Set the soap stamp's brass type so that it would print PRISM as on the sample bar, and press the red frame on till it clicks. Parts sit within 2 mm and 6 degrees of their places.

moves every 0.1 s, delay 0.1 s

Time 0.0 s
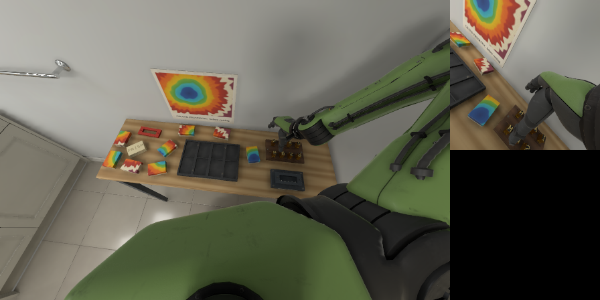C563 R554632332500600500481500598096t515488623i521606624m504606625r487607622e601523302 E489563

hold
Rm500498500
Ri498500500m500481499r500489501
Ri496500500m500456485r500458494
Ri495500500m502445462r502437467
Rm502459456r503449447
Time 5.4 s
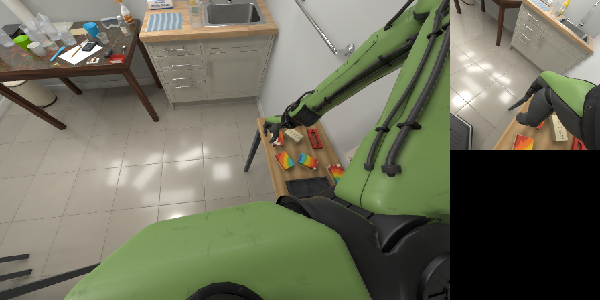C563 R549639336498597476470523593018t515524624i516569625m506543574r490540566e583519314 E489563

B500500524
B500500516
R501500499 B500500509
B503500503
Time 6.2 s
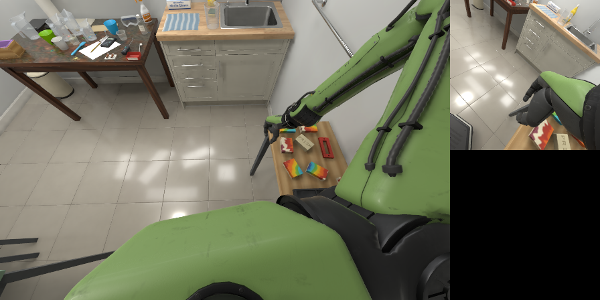C563 R549638336498597476470522593018t515524624i516569625m506543574r490540566e583519316 E489563

B557500500
B562500500
B563500500
B561500500
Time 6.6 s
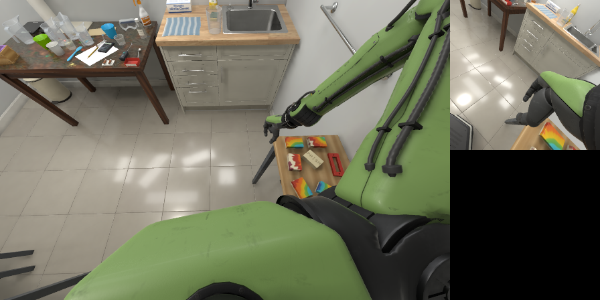C563 R549639335498597476470523593018t515524624i516569625m506543574r490540566e583519314 E489563

B556500500
B548500500
B537500500
B524500500
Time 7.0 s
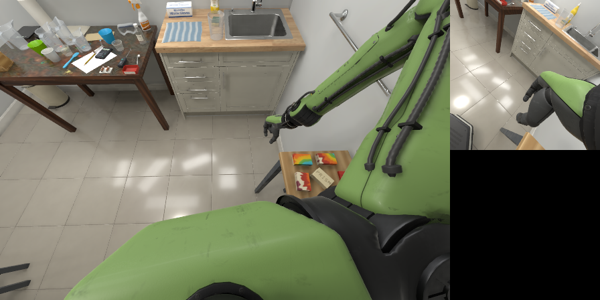C563 R549639335498597475470523593018t515524624i516569625m506543574r490540566e584519311 E489563

B511500500
B502500498
B499500493
B500500486
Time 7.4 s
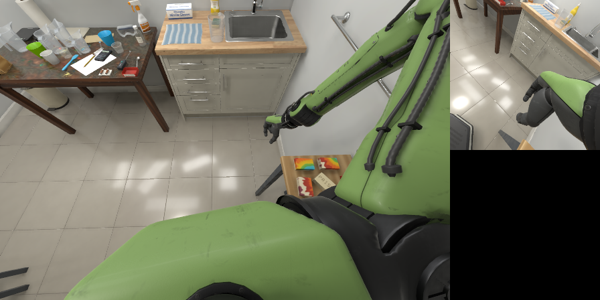C563 R549639336498597476470523593018t515524624i516569625m506543574r490540566e583519315 E489563

B500500480
B500500475
R501500500 B500500469
B500500464
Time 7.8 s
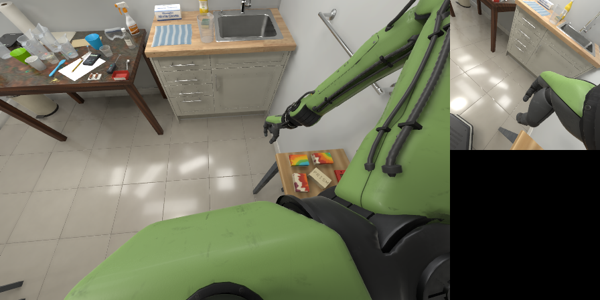C563 R549639335498597476470523593018t515524624i516569625m506543574r490540566e583519314 E489563

B500500459
R500500500 B500500454
B500500448
B500500444
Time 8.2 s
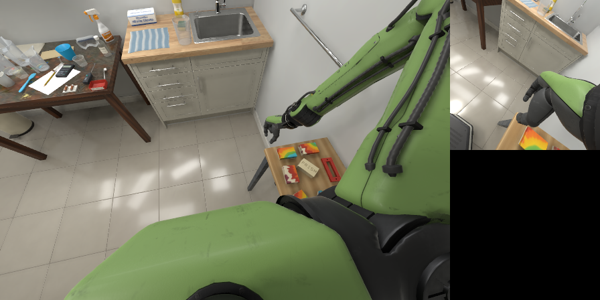C563 R549639335498597476470523593018t515524624i516569625m506543574r490540566e584519314 E489563

B500500440
R501500499 B500500436
B500500431
B500500428
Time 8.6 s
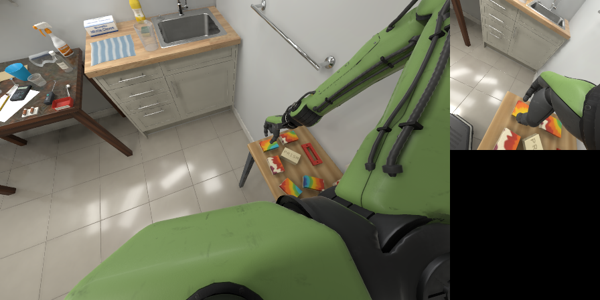C563 R549639335498597476470523593018t515524624i516569625m506543574r490540566e584519314 E489563

B500500426
R500500499500501500500 B500500423
B500500420
B500500417
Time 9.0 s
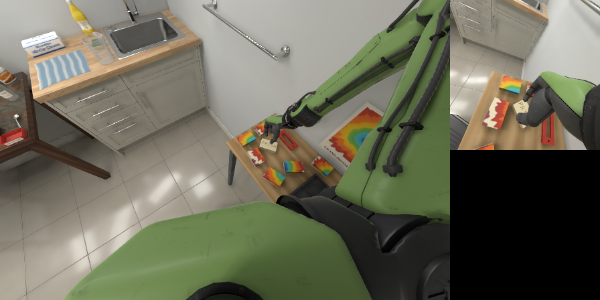C563 R549639335497597476471523593018t515524624i516569625m506543574r490540566e581519316 E489563

B500500416
B500500415
B500500414
B500500412
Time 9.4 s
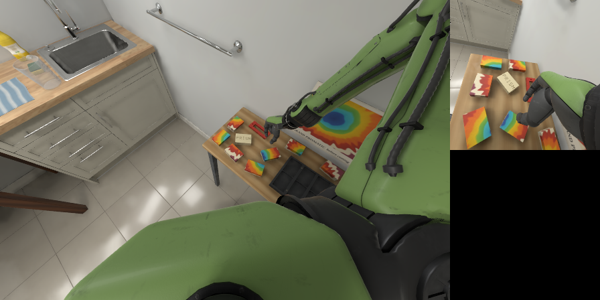C563 R549639335497597476471523593018t515524624i516569625m506543574r490540566e584519314 E489563

B500500412
B500500412
B500500414
B500500415
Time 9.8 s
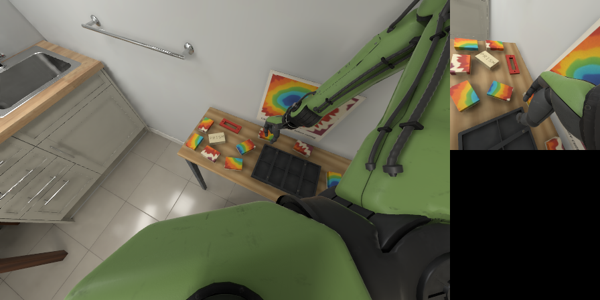C563 R549639335497597476471522593018t515524624i516569625m506543574r490540566e581519316 E489563

B500500415
B500500417
B500500419
B500500422
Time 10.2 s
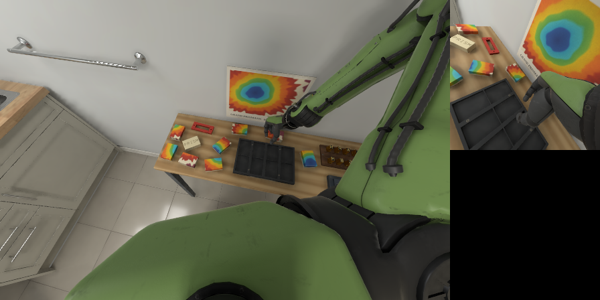C563 R549639335497597476471522593018t515524624i516569625m506543574r490540566e584519314 E489563

B500500424
B500500429
B500500432
R499500500 B500500436
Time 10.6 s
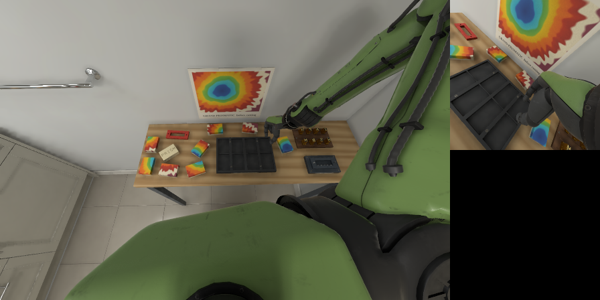C563 R549639335497597476471522593018t515524624i516569625m506543574r490540566e584519314 E489563

B500500439
B500500444
B500500449
R499499500 B500500454
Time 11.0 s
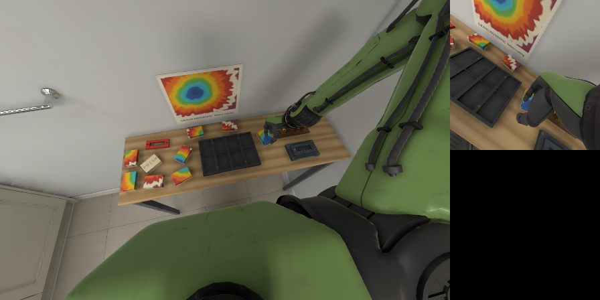C563 R549639335497597476471523593018t515524624i516569625m506543574r490540566e582519316 E489563

B500500458
B500500463
B500500469
B500500475
